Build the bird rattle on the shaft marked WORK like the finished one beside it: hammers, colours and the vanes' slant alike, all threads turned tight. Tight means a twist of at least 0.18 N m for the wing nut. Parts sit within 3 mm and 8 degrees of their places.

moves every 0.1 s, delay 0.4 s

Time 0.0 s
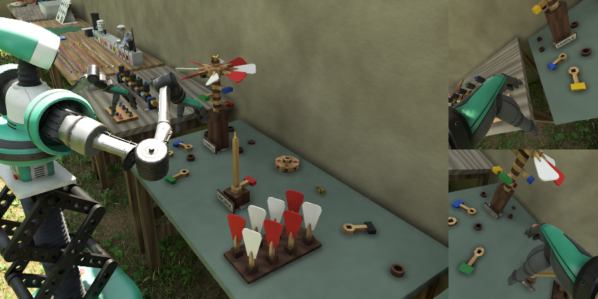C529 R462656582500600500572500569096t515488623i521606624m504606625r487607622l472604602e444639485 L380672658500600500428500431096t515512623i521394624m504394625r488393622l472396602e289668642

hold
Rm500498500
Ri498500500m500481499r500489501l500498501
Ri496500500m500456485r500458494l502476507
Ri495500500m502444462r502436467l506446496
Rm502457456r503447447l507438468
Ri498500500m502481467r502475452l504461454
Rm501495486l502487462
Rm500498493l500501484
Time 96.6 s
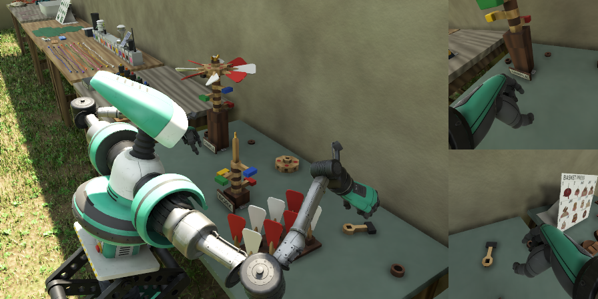C529 R593678475513591540595500469032t515514624i516579626m506543574r490540566l479539560e515668400 L466700614541591493486499401033t515486624i515420625m506457574r490460566l478461559e357649599

R532534474503516498500
R530535475504516497500
R526535477505516497500
R517531483505514498500
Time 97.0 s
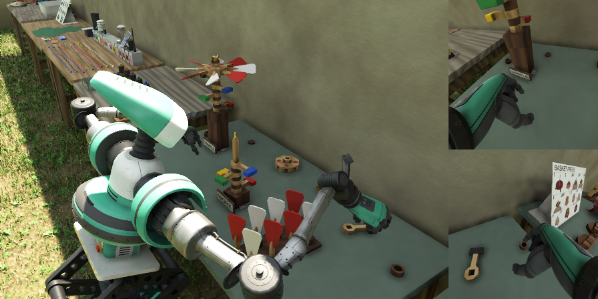C529 R604689465521591535588498452036t515512624i515582625m506543574r490540566l479539560e514670399 L466700614541591493486499401033t515486624i515420625m506457574r490460566l478461559e358649599

R508524489505511499500
R503513495503506499500
hold
hold
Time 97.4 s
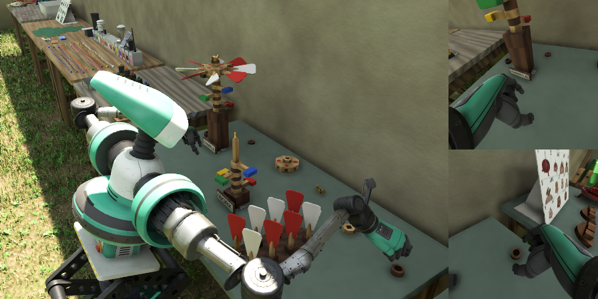C529 R615702455531589534576498435036t515511624i515582625m506543574r490540566l479539560e515673401 L466700614541591493486499401033t515486624i515420625m506457574r490460566l478461559e358649599

hold
R504507505
R509514509499501500500
R509518509
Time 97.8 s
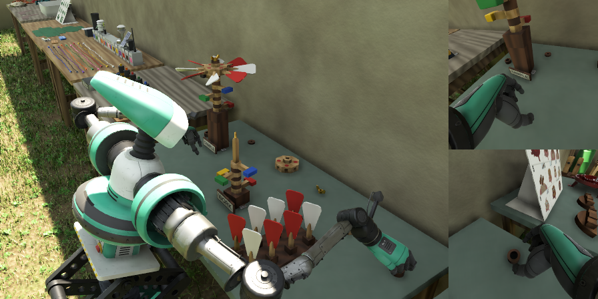C529 R617709452536587535569501428036t515511624i515582625m506543574r490540566l479539560e515675401 L466700614541591493486499401033t515486624i515420625m506457574r490460566l478461559e358649599

R506518506
R502516502
R500514500
R500509499
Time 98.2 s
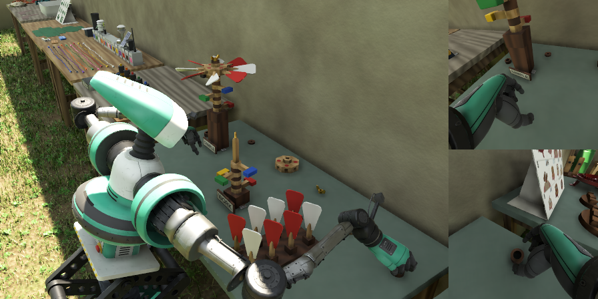C529 R620713455536587534569500427036t515511624i515582625m506543574r490540566l479539560e516677404 L466700614541591493486499401033t515486624i515420625m506457574r490460566l478461559e358649599

hold
hold
Rt500503500i500497500
Rt500505500i500495500
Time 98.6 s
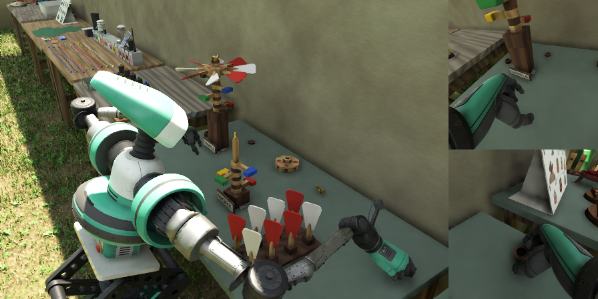C529 R621719456536587534569500427036t515511624i515582625m506543574r490540566l479539560e517680406 L466700614541591493486499401033t515486624i515420625m506457574r490460566l478461559e358649599

Ri500495500
Rt500504500i500495500
Rt500504500i500495500
Ri500495500
Rt500504500i500496500
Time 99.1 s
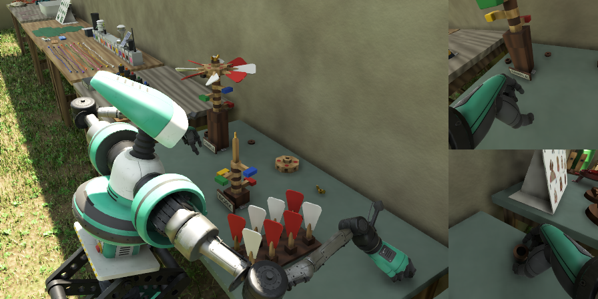C529 R621720456536587534569500427033t515513624i515580625m506543574r490540566l479539560e517681406 L466700614541591493486499401033t515486624i515420625m506457574r490460566l478461559e358649599

Rt500504500i500496500
Rt500504500i500496500
Rt500504500i500495500
Rt500502500i500498500
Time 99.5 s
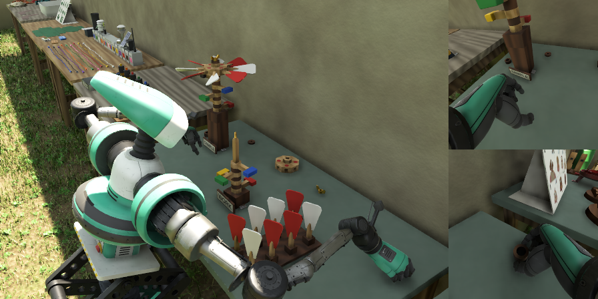C529 R621720456536587534569500427025t515518624i515574625m506543574r490540566l479539560e517681406 L466700614541591493486499401033t515486624i515420625m506457574r490460566l478461559e358649599

Rt501506499i501494499m500500499r500501498l500500499
Rt501511498i502490498m500500497r500500497l500500497
hold
Rt500512497i501488497m500500497r500500497
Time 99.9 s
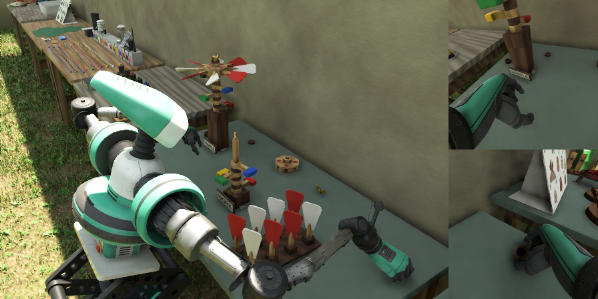C529 R621720456536587534569500427021t515521624i515571626m506543574r490540566l479539560e517681406 L466700614541591493486499401033t515486624i515420625m506457574r490460566l478461559e358649599

Rm500500497r500500497l501501498
Rm500500497l501501498
Rt501512498m500500497r500500497l501501498
Rm500500497l500500498
R499498501
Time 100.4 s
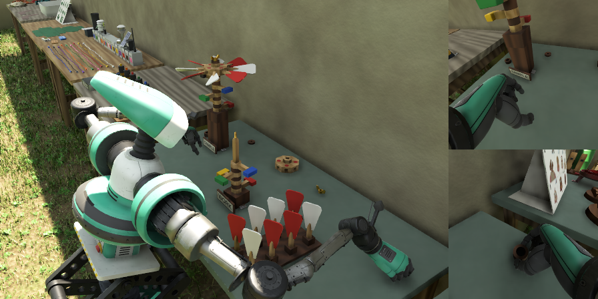C529 R621720456536587534569500427019t515522624i516570625m506543571r490540563l479539557e517681406 L466700614541591493486499401033t515486624i515420625m506457574r490460566l478461559e358649599

R496487502500499499500m500500497r500501497l500500498
R491474504499498499500
R481462510498497498500
R472455515497495496500m500501498r500501499l500501499
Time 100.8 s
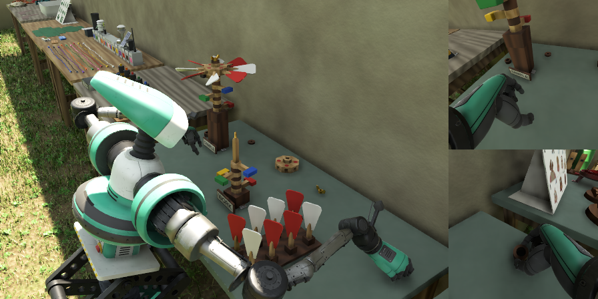C529 R621720456536587534569500427019t515522624i515570625m507543566r490540559l479540554e517681406 L466700614541591493486499401033t515486624i515420625m506457574r490460566l478461559e358649599

R467452518496494496500
R465451518495493496500
R463452518495492496500m500501500r499501499l500501499
R462453517495492496500
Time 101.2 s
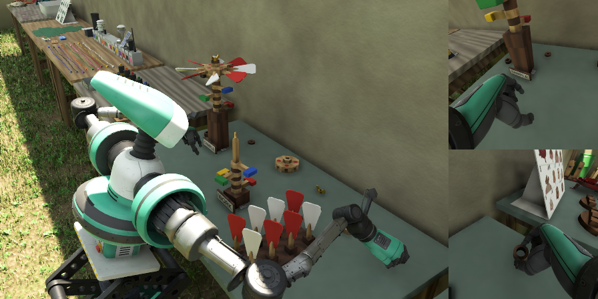C529 R613705460538587533572495430019t515522624i515570625m507544564r490541557l479541552e515675402 L466700614541591493486499401033t515486624i515420625m506457574r490460566l478461559e358649599

R460454517495491496500
R459454517494490496500
R458456517493489497500
R457457517493489497500
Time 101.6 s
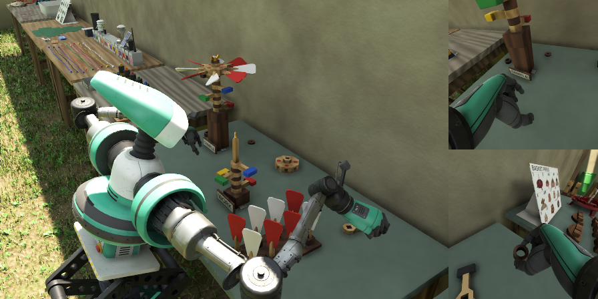C529 R600687467540586531577487438020t515522624i515570625m507545563r490542556l478542551e514670399 L466700614541591493486499401033t515486624i515420625m506457574r490460566l478461559e358649599

R456458517493489497500
R455459518493488497500
R454461518493487498500e516495520
R453463517493487499500e515484519
